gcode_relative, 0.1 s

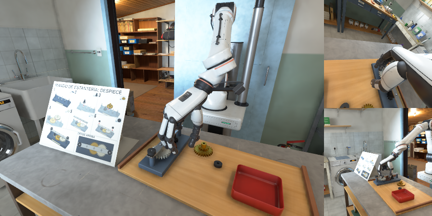R 661 34 973, 0 2 -100, 76 -66 -1, 45, tips 21 33 176, 34 100 178, 9 99 178, -14 57 94, -31 55 85. Base. Camera 1104 210 1306, -80 -46 -38, -49 87 -2

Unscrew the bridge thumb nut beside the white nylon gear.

G91 G1 X7.1 Y-11.1 Z7.0 A0.2 B-0.1 C-6.6 S44.8
